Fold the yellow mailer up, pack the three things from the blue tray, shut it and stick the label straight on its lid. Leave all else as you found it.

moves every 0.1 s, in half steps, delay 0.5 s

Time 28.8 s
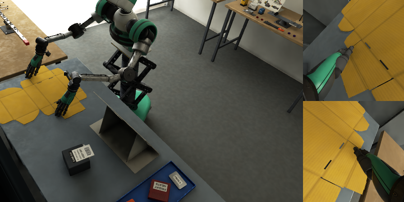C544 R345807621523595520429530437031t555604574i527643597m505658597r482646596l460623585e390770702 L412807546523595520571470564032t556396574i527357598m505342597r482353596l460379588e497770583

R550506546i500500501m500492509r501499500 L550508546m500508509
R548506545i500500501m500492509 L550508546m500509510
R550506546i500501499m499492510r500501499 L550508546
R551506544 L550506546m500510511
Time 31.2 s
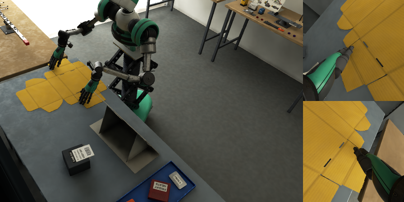C544 R375806648525594522430534438030t555604574i527643596m505655601r483645597l460623585e400779731 L442806573525594522570467563030t556396574i527356597m504346601r482353595l461380589e528778590

B491500500
Lm500513513 B492500500
B494500500
Rm500489511 B496500500
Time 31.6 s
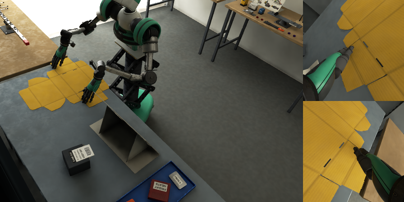C544 R379806651525594522430534437029t555604574i527643596m505653602r483645597l460623585e404779734 L446806576525594522570467563030t556396574i527356597m504346602r482353595l461380588e532778593

Lm501512512 B497500500
Lm501512512
Rm500489511 Lm501512512 B499500500
Lm500512512 B498500500
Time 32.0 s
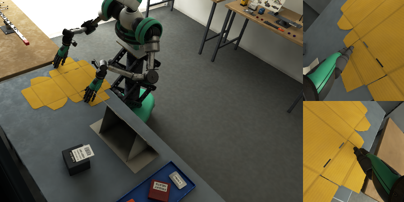C544 R382806653525594522430534437029t555604574i527643596m504653602r483645597l460623585e406779736 L448806578525594522570467563030t556396574i527356597m504347602r482353595l461380588e534778595

B496500500
Lm500512512 B495500500
B493500500
Lm500513512 B492500500
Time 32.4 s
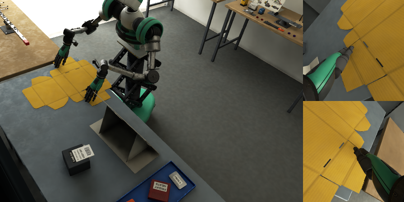C544 R382806654525594522430534437029t555604574i527643596m504653602r483645597l460623585e407779737 L449806579525594522570467563030t556396574i527356597m504346601r482353595l461380588e535778596

B491500500
Lm500514513 B490500500
Lm501514512 B489500500
B489500500
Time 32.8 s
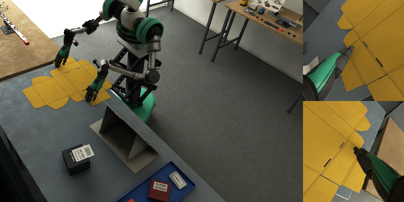C544 R383806655525594522430534437029t555604574i527643596m504654602r483645597l460623585e408779738 L450806580525594522570467563030t556396574i527356597m504346601r482353595l461380588e536778597

Lm501514513 B490500501
B490500501
Rm500489511 Lm500512512 B490500500
Lm499513512 B490500500
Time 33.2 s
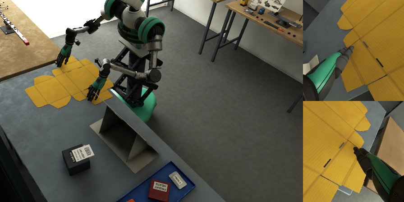C544 R386806657525594522430534437029t555604574i527643596m504654602r483645597l460623585e411779740 L453806582525594522570467563030t556396574i527356597m504346601r482353595l461379588e538778599

Lm499514513 B491500500
B493500500
Lm499514513 B494500500
B496500500
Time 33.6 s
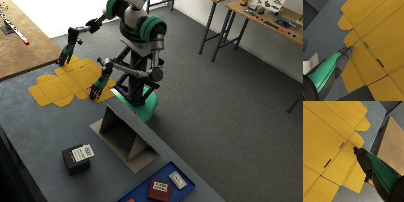C544 R389806660525594522430534437029t555604574i527643596m504653602r483645597l460623585e414779743 L456806585525594522570467564029t556396574i527356597m505347602r482353595l461379588e542778602

B497500500
Lm500514513
B497500500
Lm500513513 B495500500
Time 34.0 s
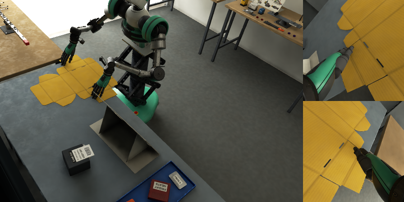C544 R392806662525594522430534437029t555604574i527643596m504653602r483645597l460623585e416779745 L459806588525594522570467563029t556396574i527356597m504348603r482353595l460379588e544778605

Rm500488511 B494500500
Lm500513513 B496500500
hold
hold
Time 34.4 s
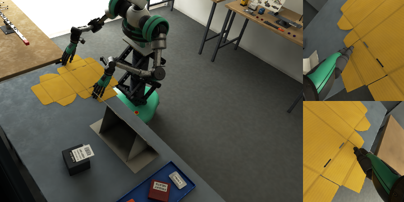C544 R393806663525594522430534437029t555604574i527643596m504654602r483645597l460623585e417779746 L460806588525594522570467563029t556396574i527356597m504347602r482353595l460379588e545778605

Lm500512511
Rm500490510
Rm500490509 Lm501511510
Rm500491509
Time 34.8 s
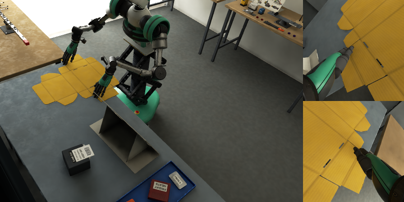C544 R395805665525594522430534437029t555604574i527643596m504652603r483645597l460623585e419779748 L461806590524594522570467563029t556396574i527356597m504347603r482353595l460379588e547778607

Rm500492508
Lm501510510
Rm500493507
Lm500510509
R496498500499498502500 L497496503499502502500
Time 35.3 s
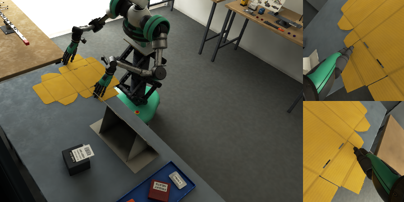C544 R395805665525594522430533437029t555604574i527643596m504652604r483645597l460623585e419779748 L461806590524594522570467564029t556396574i527356597m504348603r482353595l460379588e547778607

R481478505495488507500m500494507 L492470529492510509500
R465460511490476509500 L489446561487516514500m501506506
R454456511484470511500m500504496 L489460591487516516500m500496497
R454468506482470512500m500506493 L490494607488514519500m500492492
R451492496480470511500m500505495 L494520615488512517500m500492492
R452512486477470512500m500504496 L494526613488510517500m500494494
R452526481476472511500 L493526612490508518500m500497497
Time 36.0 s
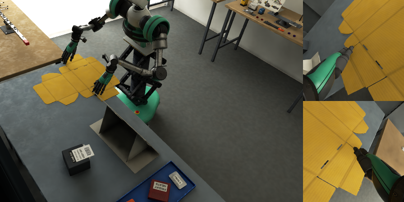C544 R392803665520596521432529432026t555604574i527643596m504646610r483645597l460623585e418779749 L460802593520597517574474562025t556396574i527356597m504357611r482353595l460379588e548778607

R450530480474474510500m500502497 L493526612490508518500
R450532480474474510500 L494526613488508517500
R450532480474474510500 L496528614488510517500e504522541
R452532479472474510500m500501498 L499532613491510516500e507520540
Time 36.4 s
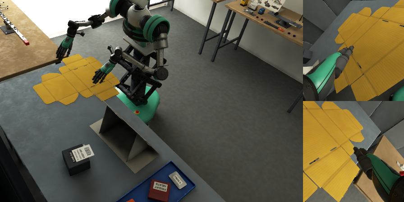C544 R382798665508599511447514416029t555604574i526643596m504652604r483645597l460623585e416775755 L458801614509600505582490557029t556396574i527356597m504348604r482353595l460379588e552782612

R450532478472474510500m500502497 L506540607491510516500e513518541
R450532478474472510500 L515550600491510516500e524512539
R450534478474472510500m500503497 L522558590492512514500
R449532478474472510500 L515552555
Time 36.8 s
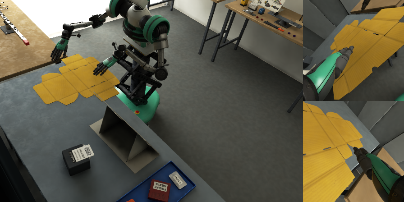C544 R371804660500600494464495407029t555604574i526643596m504652604r483645597l460623585e418776758 L456805636496600496585505553030t556396574i527356597m504347602r482353595l460379588e555787620

R452532479476476509500m500503496 L507542518
R470520485484484506500m500502497 L501534498
Rm500500499 L500534496
Rm500499501 L499534497m500502503
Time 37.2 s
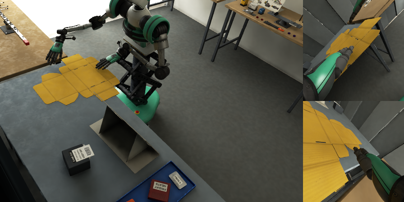C544 R361810655497597475484475404028t555604574i526643596m504651605r483645597l460623585e418777754 L457814658484598490587519546030t556396574i527356597m504347602r482353595l460379588e557791629

L499530497m500503503
L499520497m500503504
Lm500503503
L500502500m500502502
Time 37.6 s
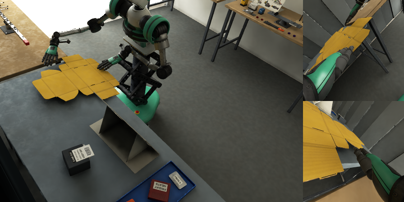C544 R353815651497592462500462408030t555604574i526643596m504654601r483645597l460623585e417777744 L458822662481598489587522544031t556396574i527356597m504345600r482353595l460379588e561791631

L500500500m499501501
hold
hold
R499500502
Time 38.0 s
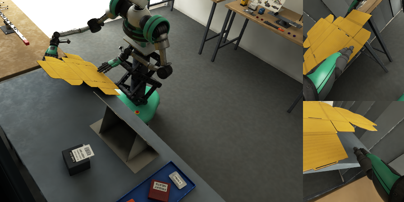C544 R353815651497592462500462408029t555604574i526643596m504653602r483645597l460623585e417778744 L458827662482598489587521544030t556396574i527356597m505347602r482353595l460379588e562791631

hold
hold
hold
R509506474500498500500 Lm499500500
R517512446498496499500
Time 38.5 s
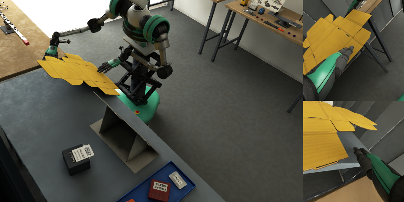C544 R353815651497592462500462408029t555604574i526643596m504653602r483645597l460623585e417778744 L458827662482598489587521544029t556396574i527356597m505347602r482353595l460379587e562791631

R521516431498496499500 Lm499500500
R521514433499496497500
R522516435499496497500
R522514435496496498500 Lm498500500l500500499
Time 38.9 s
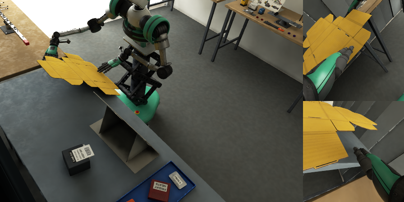C544 R353815651497592462500462408029t555604574i526643596m504653602r483645597l460623585e417778744 L458827662482598489587521544029t556396574i527356597m505347603r482353595l460379587e562791631

R522516435496496498500
R519514436498496499500
R513508460 L500492500l499497496
R506502485 L500482500
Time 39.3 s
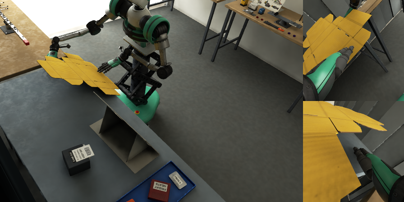C544 R357818637500592461502461408029t555604574i526643596m504653602r483645597l460623585e417778734 L458827662482598489587521544030t556396574i527356597m505347602r482353595l460379587e562791631

L499476502
R499500502 L499476502e493500495
L500478500
L497476497m501500500
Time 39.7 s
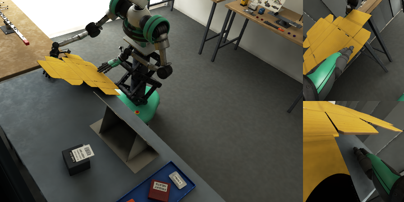C544 R361821624502591460504460409029t555604574i526643596m504653602r483645597l460623585e417776723 L458827662482598489587521544030t556396574i527356597m504347602r482353595l461381590e562791631

L480460491500496500500
L459442484500494500500
Ri500500501 L440448467500494500500
L428464449500494500500e434506491
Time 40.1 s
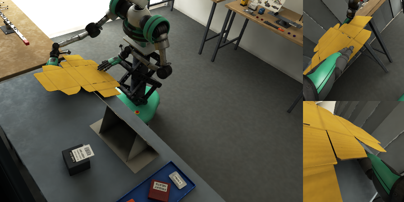C544 R361821624502591460504460409029t555604574i526643596m504653602r483645597l460623585e417775721 L458822662481598489587522544030t556396574i527356597m503347602r482353595l460380588e561791631

L422476438e435500483
L422482438500496500500e437498484
Ri501501499 L423500440502496501500e444498489
L428516445501494503500e453496493
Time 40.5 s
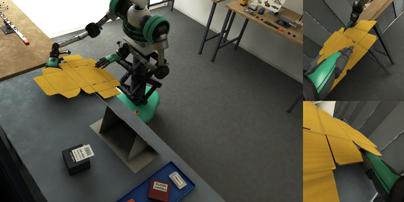C544 R361821624502591460504460409029t555604574i527643596m504653602r483645597l460623585e417775721 L451813658482598489586521546030t556396574i527356597m504347602r482353595l460380588e553793632

L454528465
L482532486
L499534497
L501532498
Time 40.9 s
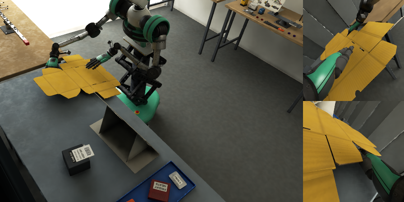C544 R361822624502591460504460409030t555604574i527644597m504653602r483645597l460623585e417775721 L435810646483598489585520549030t556396574i527356597m504347602r482353595l460379588e540793629

L501534498
Ri499500500 L501534498
L501528498i500501500m500504505
Ri499500499 Li500502502r500502502
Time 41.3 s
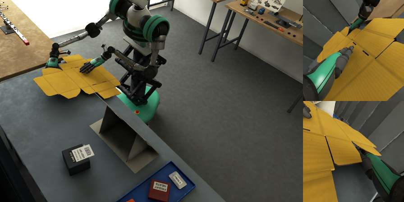C544 R361822624502592460504460409030t555604574i527644596m504653602r483645597l460623585e417775721 L429815641483598488584521550030t556396574i527356597m504346601r482353595l460379588e537793629

Rt499501500i500500499 Lr500502502
Rt500501500 Li500502502m501506507r500501501l500498497
Ri501500498 Li500502503m501507508r500502502
Rt501500500 Lm501507509r500503503
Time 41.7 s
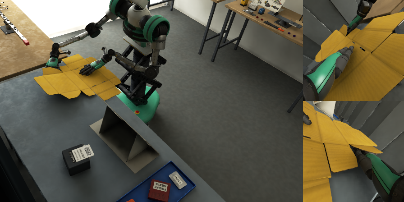C544 R361822624502592460504460409030t555604574i527644597m504653602r483645597l460623585e417775721 L428820641480597487583523550032t556396574i527355595m504343598r482353595l460379588e539793630

Ri500499500 L504510502i500503504m501508509r500504504
Ri500500499 Li500504504r500504504
R502492496500498500500t501499500i500501499 Li500504504m500509510
R511466485504490500500t500499500 Li500504504r500504504
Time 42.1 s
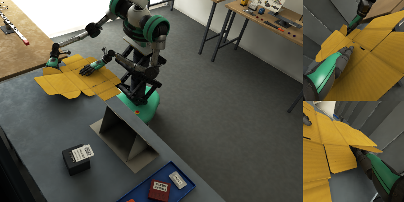C544 R362822624502592460504460409029t555604574i526643597m504653602r483645597l460623585e417775721 L428820641479597487583525550032t556396574i527355594m504343598r482353595l460380588e539793630

R520438478506484501500t499500500 Li500504505m501509510
R524418484508478501500i500501500 Lr501504504
R525416502511476500500t499502499i500499502 Lm502509509
R525418517511472500500i500499502 Lm503510510r502503504
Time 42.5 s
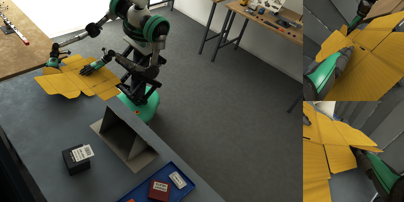C544 R361822624502592460504460409028t556604574i527641597m504653602r483645597l460623585e417775721 L428820641479597487583525550031t556396574i527356595m504344599r482355596l461380588e539793630

R532424527510468502500t501501498i500500501
R540432533510466502500t503500498i500501499 Lm503510510r502503504
R547440538512468503500 L503516503503502493500i501503504r502502503
R552456547512468503500t505499499 L501520503502502496500m503510510
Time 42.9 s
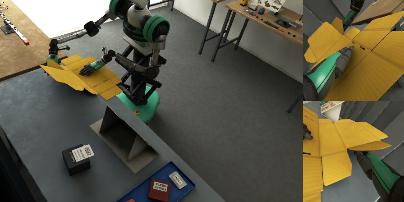C544 R365810621505593464516464408030t554604576i527643596m504653602r483645597l460623585e415772720 L428820640479597486582525551030t556396574i526356597m503345600r481356598l461380588e540793630

R556470551509470504500 L501526503497502501500i501503503m503510510r502501502
R558492558509480504500t505499499 L499530502496502505500i501502502
R557508560509492504500e507524569 L499530502496502505500i501503503m503510510r502502502
R557522560509498504500t505498500 L499530502496502505500i501503503r501505505
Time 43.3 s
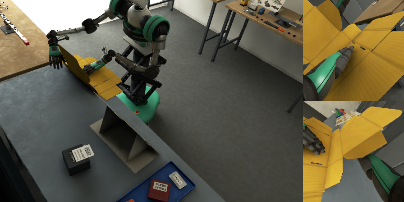C544 R373795627510596473536471411028t553605574i527643597m504653602r483645597l460623585e411768722 L428820640478597486582526551030t556396574i527357597m504346601r482356598l461380588e540793630

R556532557507500503500 L501530503498502504500m503510511r501504504
R551542553507500503500 L501526503500504500500r501501501
R546550550509498504500t503498501 Lm504510510l499498497
R541558546509498504500 Lm504510510r500501501l499498497
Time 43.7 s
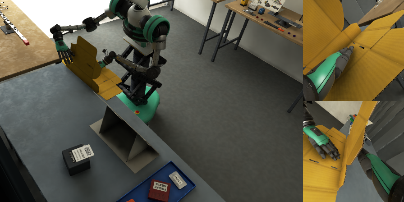C544 R385790638510598482551479417028t555605573i527643597m504653602r483645597l460623585e410769730 L427822640472594481580534549030t556396574i527356597m504346601r483355598l461379588e542794631

R529552532507500503500t502499501 Ll499498496
R498508499501500498500 Li500504504r500502502
R465462465495498496500 Ll499498496
R443440440491498496500t504497501i501499502 Li501505505m504511511l500498496
